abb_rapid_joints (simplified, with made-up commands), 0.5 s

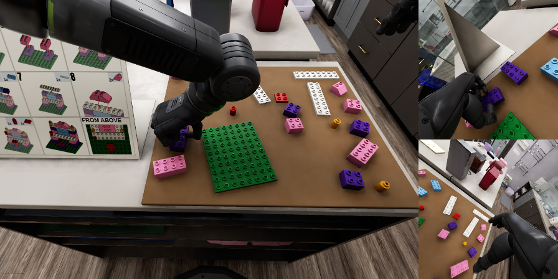R joints 134 63 -85 109 -91 92 -134, 481 -289 223, 0 0 -100, 100 0 0, 96, tips 15 -12 123, 21 106 124, 4 106 125, -13 107 122, -28 104 102. L joints 135 5 -123 101 112 -95 164, 447 81 22, 0 0 -100, -8 -100 0, 15, tips 17 -25 107, 18 -67 108, 6 -43 69, -10 -40 61, -21 -40 55. Torso joints 166. Base. Head 2 42. Camera 169 1 386, 60 3 -80, 3 -100 -1
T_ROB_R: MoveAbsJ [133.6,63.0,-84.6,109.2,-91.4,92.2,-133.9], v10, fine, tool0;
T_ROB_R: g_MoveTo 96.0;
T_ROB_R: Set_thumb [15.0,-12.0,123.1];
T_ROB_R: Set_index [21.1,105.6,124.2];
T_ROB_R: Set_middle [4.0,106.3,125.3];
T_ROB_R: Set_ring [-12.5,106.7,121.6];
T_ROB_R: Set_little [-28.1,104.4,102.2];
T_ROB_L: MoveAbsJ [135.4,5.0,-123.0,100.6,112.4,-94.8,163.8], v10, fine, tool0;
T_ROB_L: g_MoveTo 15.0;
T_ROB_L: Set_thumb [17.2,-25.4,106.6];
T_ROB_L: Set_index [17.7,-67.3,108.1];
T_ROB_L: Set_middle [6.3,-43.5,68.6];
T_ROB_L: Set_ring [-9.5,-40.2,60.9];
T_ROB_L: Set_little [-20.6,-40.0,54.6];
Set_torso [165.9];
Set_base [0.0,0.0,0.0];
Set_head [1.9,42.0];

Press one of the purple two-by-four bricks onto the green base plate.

T_ROB_R: MoveAbsJ [133.6,63.0,-84.6,109.3,-91.3,92.2,-133.9], v10, fine, tool0;
T_ROB_L: MoveAbsJ [138.5,4.2,-119.2,102.3,111.7,-96.3,159.4], v60, fine, tool0;
T_ROB_L: g_MoveTo 0.5;
T_ROB_L: Set_thumb [18.1,-37.3,102.5];
T_ROB_L: Set_index [19.5,-55.4,102.9];
T_ROB_L: Set_middle [6.3,-43.5,63.3];
T_ROB_L: Set_ring [-9.5,-41.1,57.3];
T_ROB_L: Set_little [-21.1,-40.9,50.9];
Set_base [0.1,0.0,0.0];
Set_head [2.0,42.0];
